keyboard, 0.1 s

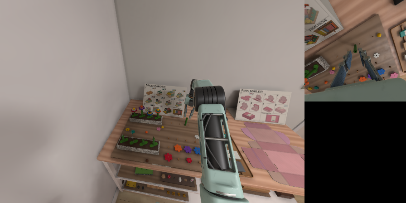R 297 582 624, 0 100 0, 92 0 -40, 28. Base. Camera 720, 0 58 82, 100 0 0

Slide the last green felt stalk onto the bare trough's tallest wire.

> f4 s1
